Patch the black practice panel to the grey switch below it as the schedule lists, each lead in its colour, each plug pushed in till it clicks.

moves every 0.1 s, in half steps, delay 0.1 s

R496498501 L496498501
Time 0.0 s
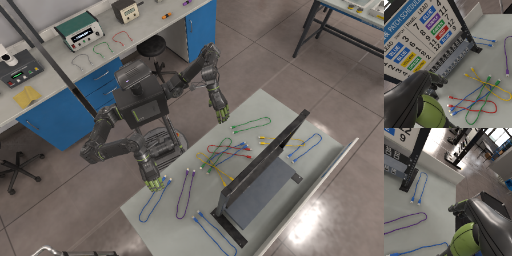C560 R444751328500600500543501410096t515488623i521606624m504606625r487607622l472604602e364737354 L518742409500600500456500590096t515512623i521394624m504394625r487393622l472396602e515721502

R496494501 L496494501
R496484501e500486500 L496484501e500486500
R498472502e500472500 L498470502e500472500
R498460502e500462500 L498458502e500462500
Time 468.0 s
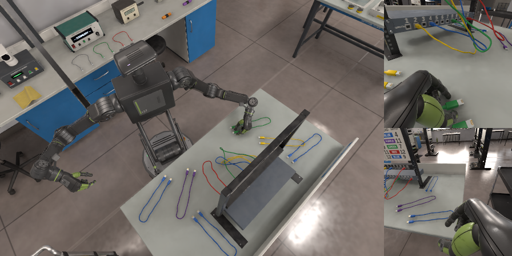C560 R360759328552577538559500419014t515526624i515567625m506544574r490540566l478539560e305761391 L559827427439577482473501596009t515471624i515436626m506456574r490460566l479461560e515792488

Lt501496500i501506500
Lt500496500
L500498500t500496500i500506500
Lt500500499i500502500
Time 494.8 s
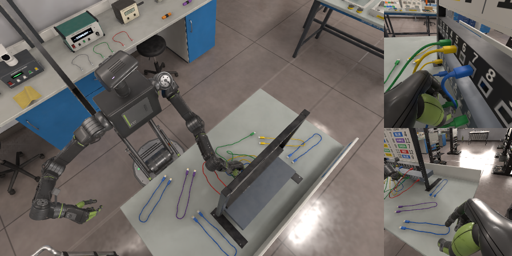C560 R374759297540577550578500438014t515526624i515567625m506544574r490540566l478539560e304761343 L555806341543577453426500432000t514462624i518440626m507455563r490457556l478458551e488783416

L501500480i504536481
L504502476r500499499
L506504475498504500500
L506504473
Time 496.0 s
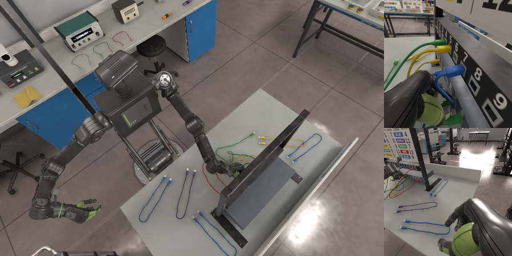C560 R373759297540577550578500438014t515526624i515567625m506544574r490540566l478539560e304761343 L556806339543577453426500432000t512460623i515438627m507455563r490457556l478458551e488781414

L501502506e508508515
L501502506
hold
hold
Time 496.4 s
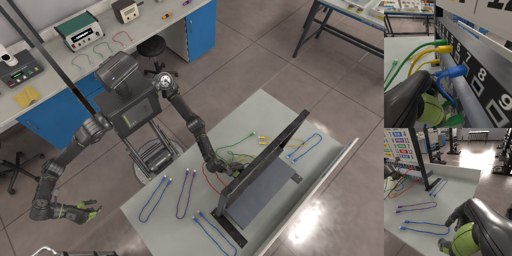C560 R374759296540577550578500438014t515526624i515567625m506544574r490540566l478539560e304761343 L556806339543577452426500433000t513461623i516439627m507455563r490457556l478458551e489782416

hold
L502502500
L502502498
Lt505478490i505528487m500500502r500501502l501501501
Lt503494498i501511496m500503504r500501504l501501503
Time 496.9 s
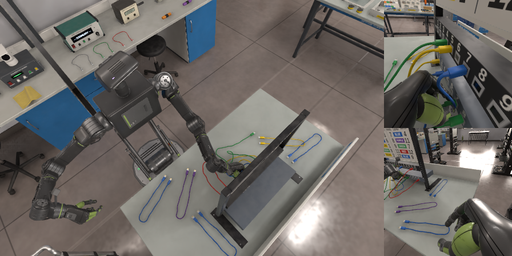C560 R374759297540577550578500438014t515526624i515567625m506544574r490540566l478539560e304761343 L556806339543577452426500433000t513462623i516439626m507455563r490457556l478458551e489782416

Lt502506501i500499499m500501509r500504507l501502507
Lt502507501i500497499m499500508r500502508
Lt503508501i500497499m499499506l500501504
Lt502507501l500501502
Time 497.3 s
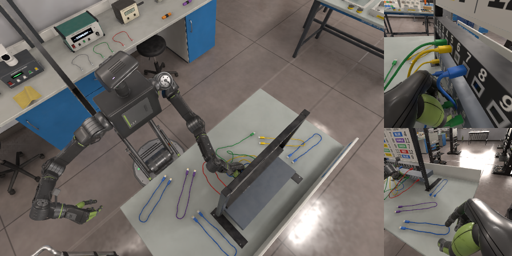C560 R374759297540577550578500438014t515526624i515567625m506544574r490540566l478539560e304761343 L556806339543577452426500433005t515466624i516437625m506456572r490460565l479460558e489782416

Lt501507501m500500502
L500500502t500507501i499500500r500500501l500500501
Lt499507501l500500501
Li500501500
hold
Lt498506501
Lt498506502
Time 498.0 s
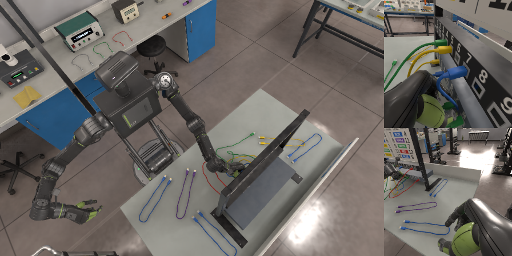C560 R374759297540577550578500438014t515526624i515567625m506544574r490540566l478539560e304761343 L557806339543577452426500433007t516469624i515437625m506457574r490460566l479461560e489782416

hold
L498498502t498506502
L495492503t497510501i499497500
L486480512t497511501i499496500
L477468521500500500500t498511500
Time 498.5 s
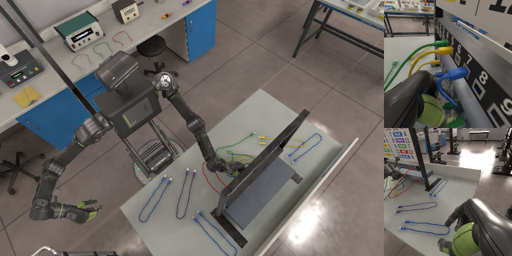C560 R374759296540577550578500438014t515526624i515567625m506544574r490540566l478539560e304761343 L556805340543577452426500433010t515471625i515436625m506456574r490460566l479461560e489782417

L464462537i500498500
L454456552t500503500
L446460561500498500500t501495499
L444462562t502493499e496524540
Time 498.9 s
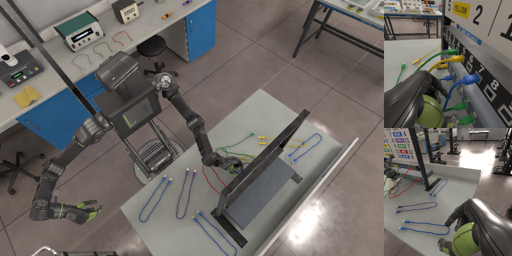C560 R374759296540576551578500438014t515526624i515567625m506544574r490540566l478539560e304761343 L548796348543577452425500433021t513481625i515433625m506456574r490460566l479461560e488788424

L456470552
L471480534t501497500
L485490518
L495494507
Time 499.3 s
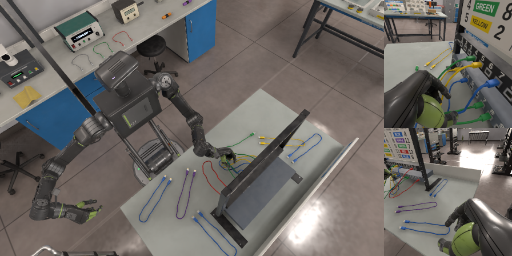C560 R374759297540577551578500438014t515526624i515567625m506544574r490540566l478539560e304761343 L539791357543577452426500433014t515474624i515433625m506456574r490460566l479461560e488791429

hold
hold
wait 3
L499496504
hold
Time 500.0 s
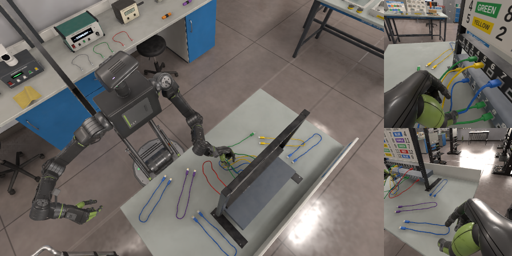C560 R374759296540577550578500438014t515526624i515567625m506544574r490540566l478539560e304761343 L539791357543577453426500433014t515474624i515433625m506456574r490460566l479461560e488791429

L499498504
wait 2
L499488504
L499474504
L500456502
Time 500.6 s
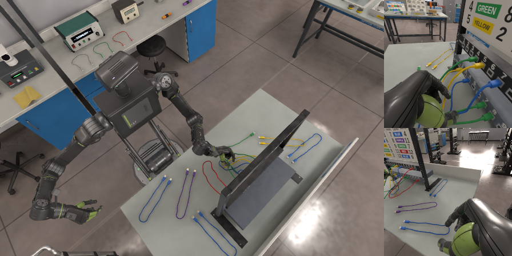C560 R374759297540577550578500438014t515526624i515567625m506544574r490540566l478539560e304761343 L539789358543577453426500433014t515474624i515433625m506456574r490460566l479461560e488790429

L500444502
L502450502
L501466504
L501484504
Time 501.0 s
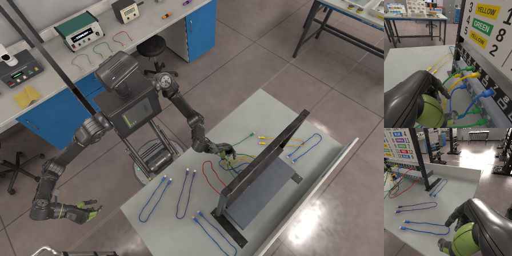C560 R374759296540577550578500438014t515526624i515567625m506544574r490540566l478539560e304761343 L539779357543577453426500433014t515474624i515433625m506456574r490460566l479461560e490787425

hold
hold
hold
B501505502
B502513505
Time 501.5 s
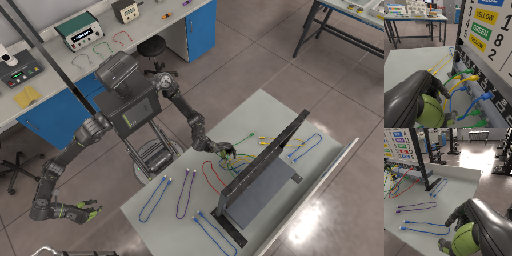C560 R374759297540577551578500438014t515526624i515567625m506544574r490540566l478539560e305761344 L539778358543577453426500433014t515474624i515433625m506456574r490460566l479461560e491787425

B503523509
B504532512
B504540515
B505548518
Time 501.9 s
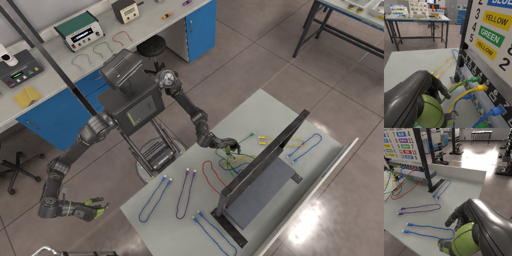C560 R387759302538576552580500440014t515526624i515567625m506544574r490540566l478539560e318761348 L550778368545577454428500431014t515474624i515433625m506456574r490460566l479461560e502787436

B506554521
B507559523
B507564525
B507567526
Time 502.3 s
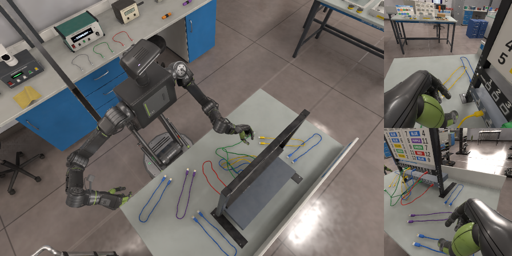C560 R415759316535576554584500446014t515526624i515567625m506544574r490540566l478539560e345761357 L573778392547577457433500426014t515474624i515433625m506456574r490460566l479461560e521787458

B508569526
B508569526
B507568526
B507566526
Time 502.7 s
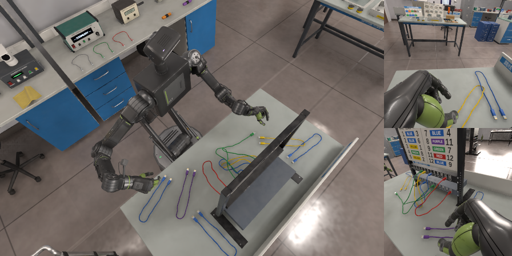C560 R448759335531577557588500452014t515526624i515567625m506544574r490540566l478539560e374761371 L600779424550577461439500421014t515474624i515433625m506456574r490460566l479461560e543787485

L496496501 B507563524
Le506496501 B507558522
B506551520
B505544517
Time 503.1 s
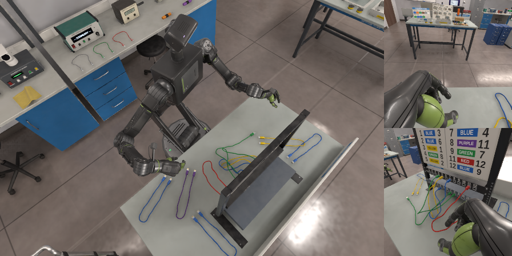C560 R476759355526577559591500459014t515526624i515567625m506544574r490540566l478539560e399761384 L621778454553577464444500417014t515474624i515433625m506456574r490460566l479461560e560786510

B504537514
B503528511
B502519508
B501510504
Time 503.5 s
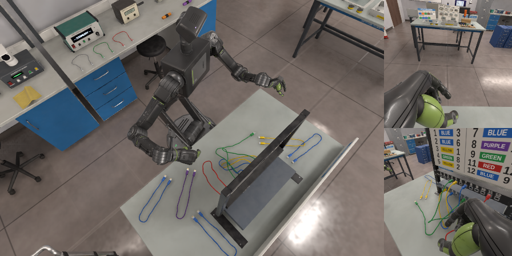C560 R491759367524577559593500462014t515526624i515567625m506544574r490540566l478539560e411761392 L632779472554577466448500415014t515474624i515433625m506456574r490460566l479461560e568786523

hold
hold
hold
hold
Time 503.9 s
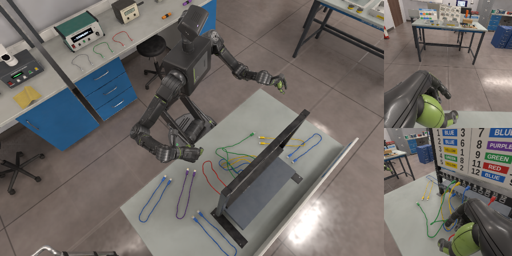C560 R492759367524576560593500463014t515526624i515567625m506544574r490540566l478539560e412761392 L633778473555577467448500415014t515474624i515433625m506456574r490460566l479461560e568786524

hold
hold
hold
hold
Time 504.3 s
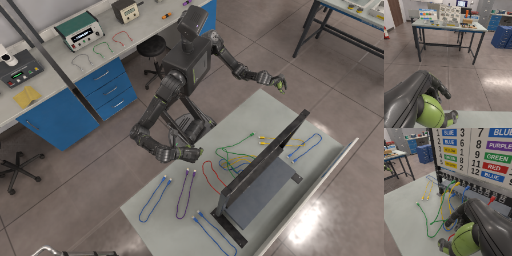C560 R492759368524577560593500463014t515526624i515567625m506544574r490540566l478539560e412761392 L633778473555577467448500415014t515474624i515433625m506456574r490460566l479461560e568786524

R499498504 L497498504
R508504511500502500500 L496496512500504500500
R519512523500504500500 L495494521500512500500
R536522540500508500500 L490492537500522500500
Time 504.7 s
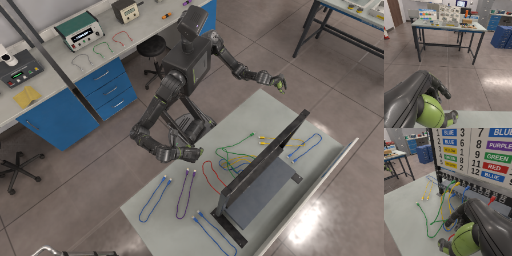C560 R494760369524576560592500462014t515526624i515567625m506544574r490540566l478539560e412762393 L632778474554577466446500416014t515474624i515433625m506456574r490460566l479461560e568787527

R550532554498510500500 L484488550500530500500
R559540564498512500500 L481486558500534500500
R561544566500514500500 L479484560500536500500
R563544566500514500500 L479484558500538500500
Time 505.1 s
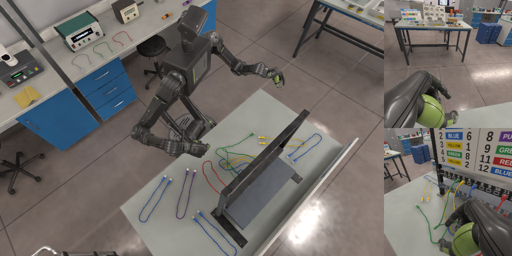C560 R505768380529577557589500455014t515526624i515567625m506544574r490540566l478539560e411767397 L629776484545577454429500430014t515474624i515433625m506456574r490460566l479461560e566791543

R563544564498514500500e499504504 L481484558500538500500e488500591
R565544564498514498500e503498496 L481484558500538500500
R565544566500514498500e512500490 L481484560500538500500
R565544564500514500500e523506483 L481486558500536500500
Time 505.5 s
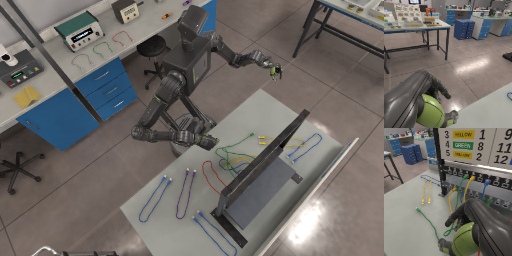C560 R519778393534577554585500447014t515526624i515567625m506544574r490540566l478539560e413767396 L624773496530577444412500453014t515474624i515433625m506456574r490460566l479461560e563790562

R565546562498514500500e539518484 L481486558500536500500
R568548557498514500500e556544492 L481486556500538502500
R571550551500516498500e571572511 L479486556500538502500
R574550546500516498500e581588528 L479486556500538500500
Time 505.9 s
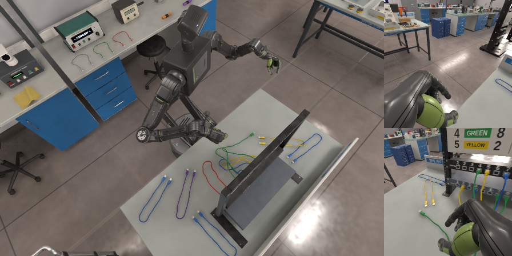C560 R534788406539577551579500439014t515526624i515567625m506544574r490540566l478539560e424776394 L620770508513577437402500479014t515474624i515433625m506456574r490460566l479461560e557787579

R575552542498516500500 L481486556500538500500
R577552542498516500500 L482484554500538500500e477490533
R577552542500516500500 L482484554500538500500e482492524
R575552540500514500500 L480486554500538502500
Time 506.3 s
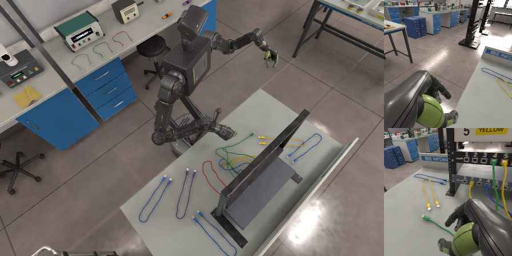C560 R551800415545576546572500430014t515526624i515567625m506544574r490540566l478539560e442794405 L615766519496577436400500508014t515474624i515433625m506456574r490460566l479461560e551785587

R572552533498514500500 L480486552500538502500
R567552522498512500500 L480484552500538500500
R561552511500510500500 L478484551502538500500
R556548502500508500500 L478484551502536500500
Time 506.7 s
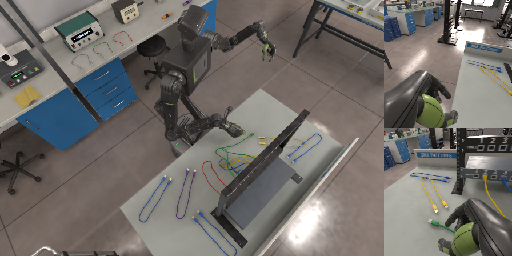C560 R567811421549576542565500424014t515526624i515567625m506544574r490540566l478539560e456802416 L611763531478576439406500535014t515474624i515433625m506456574r490460566l479461560e551781592

R549544495500508500500 L478484549500536500500
R535532493 L481486548500536500500e509468524
R519520497 L481486544502534502500e505460531
R507508497498502500500 L483488534502526500500e502464529
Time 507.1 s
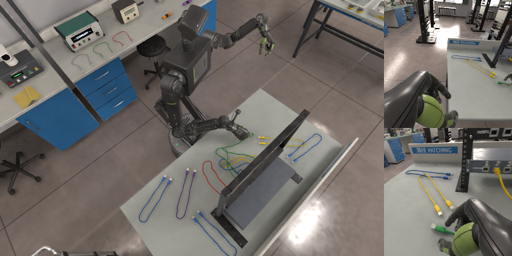C560 R577820421550577540562500421014t515526624i515567625m506544574r490540566l478539560e463803420 L606761543462577448419500559014t515474624i515433625m506456574r490460566l479461560e552775596

R500500498 L487490520500516500500e499476520
L493494509500508500500e499486510
hold
hold
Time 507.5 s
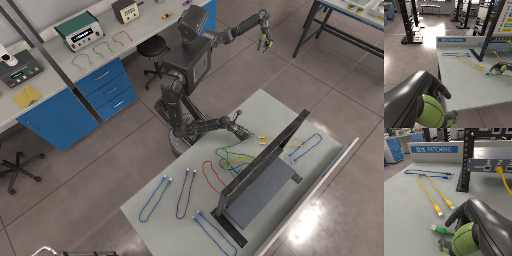C560 R578820421551577539561500421014t515526624i515567625m506544574r490540566l478539560e463803420 L604759547457577452426500567014t515474624i515433625m506456574r490460566l479461560e552771599

hold
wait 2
R496498497 L496498497
R497498495 L497498495
hold
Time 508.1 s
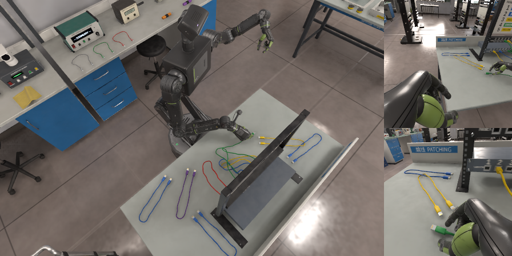C560 R578821420551577539561500421014t515526624i515567625m506544574r490540566l478539560e463803420 L604759547457577452426500567014t515474624i515433625m506456574r490460566l479461560e552772599

hold
hold
R504502501496504497500
R514506502493506493500
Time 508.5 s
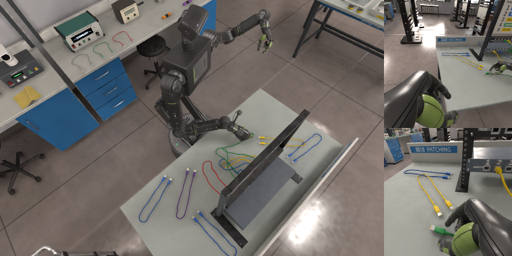C560 R578821420552577538560499420014t515526624i515567625m506544574r490540566l478539560e463803421 L604759546457577452426500567014t515474624i515433625m506456574r490460566l479461560e552772599

R519512505489508490500
R521516505489510490500
R514518504493508493500
R504518501
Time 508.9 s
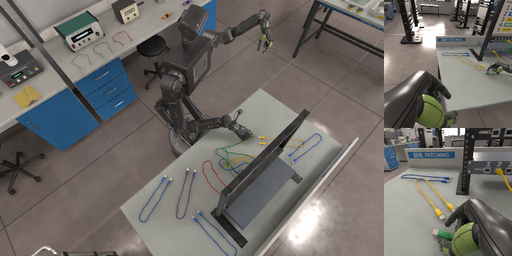C560 R583824421558576529555490417014t515526624i515567625m506544574r490540566l478539560e465805428 L604759547457577452426500567014t515474624i515433625m506456574r490460566l479461560e552772599

R498514498498500500500
R498510498
R498504500
hold
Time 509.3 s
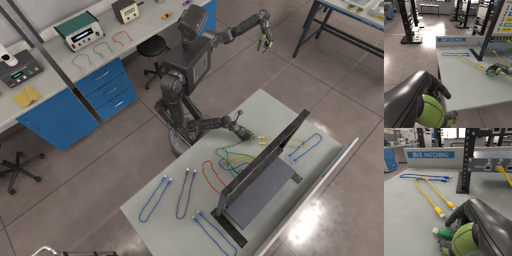C560 R583826421558576529555489417014t516527624i515567625m506544574r490540566l478539560e465806429 L604759546457577452426500567014t515474624i515433625m506456574r490460566l479461560e552772599

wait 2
R498500500t498499501
R498496502t499503501i500497501
Rt499504500
Rt499505500i500496500
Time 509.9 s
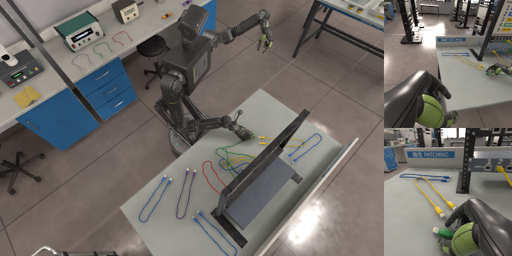C560 R583826421558576529555489417011t515529625i515566626m506544574r490540566l478539560e465806429 L604759546457577452426500567014t515474624i515433625m506456574r490460566l479461560e552772599

Rt500506500i501493500
hold
Rt500505500i500494500
Rt500502499i500497499
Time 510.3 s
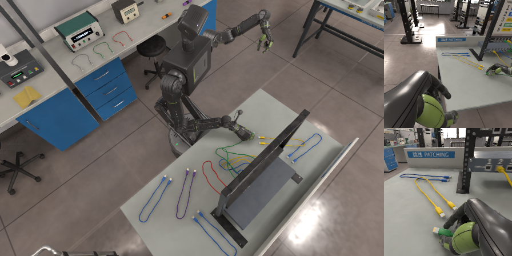C560 R583826421558576529555489417003t515534625i516560626m506544574r490540566l478539560e465806429 L604759546457577452426500567014t515474624i515433625m506456574r490460566l479461560e552772599

Rt501506498i501493498m500500498r500500498l501501498
R498498500502500500500t500507497i501492497m500500497r500500497
R498500498513500508500t501509498i501492498l501500497
R501502494522500515500m500500497r500500497l500500497
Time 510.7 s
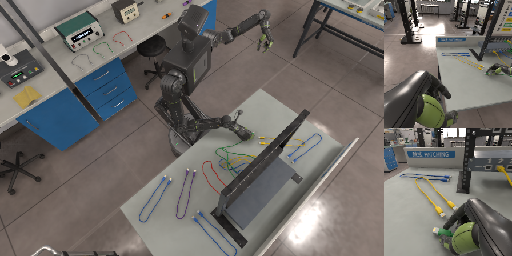C560 R583826421556576532555494417002t515534624i516559626m506544572r490540564l479540558e466805428 L604759546457577452426500567014t515474624i515433625m506456574r490460566l479461560e552772599

R501502494515500510500m500500497r500500497
R498504498502500502500m500500497l500500498
R496510499m500500497r500500497l501501498
R496512499
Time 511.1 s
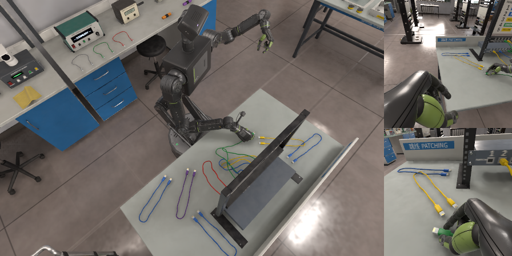C560 R583827421554576536556500417002t516534625i516559626m506544568r490540560l479540555e468805426 L604759546457577452426500567014t515474624i515433625m506456574r490460566l479461560e552772599

R498512500500500500500t499508497m500500497r500501498l500501498
R498512500 L498498498
hold
Rm500500498r500501499l500501499
Rt499510497i501491497m500500499
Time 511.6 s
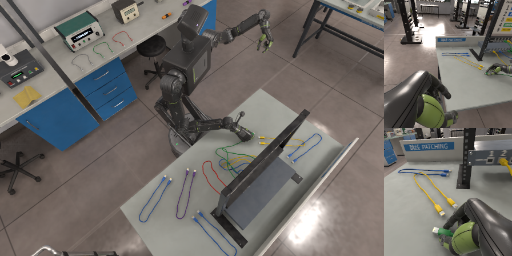C560 R583827421554576536556500417002t516534624i516558626m506544565r490541558l478541552e467805426 L604759547457577452426500567014t515474624i515433625m506456574r490460566l479461560e552772599

R498506500t499516495i502486494r500501499
R498500500t500518494i503483493m500500499r499501499l500500499
hold
Rr500501499
Rm500501499r500501499
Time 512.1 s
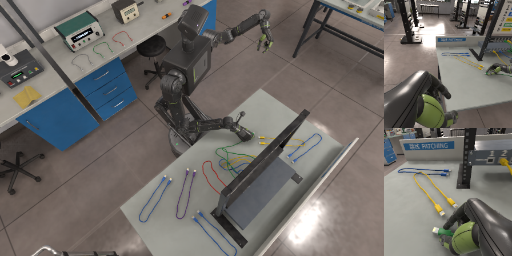C560 R583827421554576536556500417002t516535624i517558625m506545564r490543557l478541552e468805426 L604759546457577452426500567014t515474624i515433625m506456574r490460566l479461560e552772599

hold
R498498500
R498492500
R496480499e501498492
R494460497500502498500e504498488
